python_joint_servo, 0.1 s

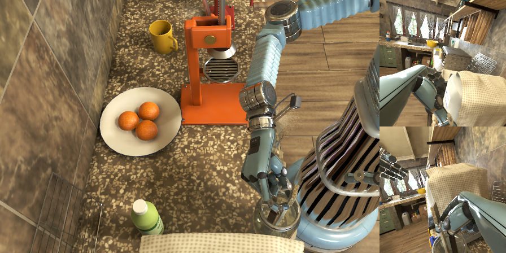R joints 77 11 -65 77 112 -27 13, 394 355 238, -65 48 -59, 48 86 17, 0, tips 17 73 126, 17 103 127, 7 69 68, -10 64 59, -22 62 52. L joints -52 94 96 142 69 -115 145, 311 450 415, 74 -2 -67, 5 -99 9, 108, tips 16 -23 126, 25 -155 127, 7 -155 127, -11 -156 122, -28 -156 103. Torso joints 460. Camera 544 629 983, 8 -53 -85, -100 -4 -7
right.servo_j([1.346, 0.195, -1.126, 1.344, 1.956, -0.470, 0.227])
right.gripper.move(0.000)
right.move_thumb(0.017, 0.073, 0.126)
right.move_index(0.017, 0.103, 0.127)
right.move_middle(0.007, 0.069, 0.068)
right.move_ring(-0.010, 0.064, 0.059)
right.move_little(-0.022, 0.062, 0.052)
left.servo_j([-0.912, 1.649, 1.670, 2.480, 1.197, -2.011, 2.530])
left.gripper.move(0.108)
left.move_thumb(0.016, -0.023, 0.126)
left.move_index(0.025, -0.155, 0.127)
left.move_middle(0.007, -0.155, 0.127)
left.move_ring(-0.011, -0.156, 0.122)
left.move_little(-0.028, -0.156, 0.103)
torso.move(0.460)

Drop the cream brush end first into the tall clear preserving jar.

right.servo_j([1.314, 0.181, -1.125, 1.329, 1.949, -0.474, 0.194])
right.move_thumb(0.018, 0.080, 0.124)
right.move_index(0.018, 0.096, 0.126)
right.move_middle(0.007, 0.069, 0.067)
right.move_ring(-0.010, 0.065, 0.058)
right.move_little(-0.021, 0.062, 0.051)
left.servo_j([-0.912, 1.649, 1.669, 2.480, 1.196, -2.011, 2.531])
